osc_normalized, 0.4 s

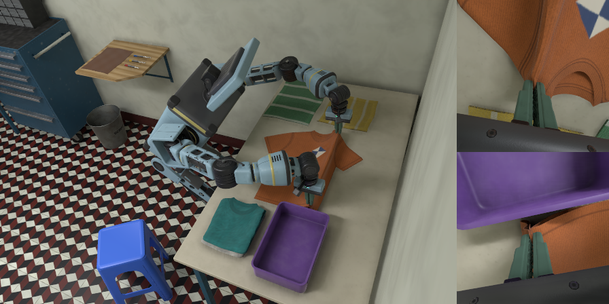R 690 -249 854, 5 -5 -100, -100 1 -5, 4. L 692 194 851, 6 -1 -100, -100 1 -6, 4. Base. Camera 952 -1165 2118, -39 59 -70, 89 43 -13

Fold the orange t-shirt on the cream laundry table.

[0.000, 0.020, 0.254, 0.001, -0.189, 0.001, 1.00, 0.007, 0.020, 0.254, 0.005, -0.177, 0.000, 0.90, 0.000, 0.000, 0.000]
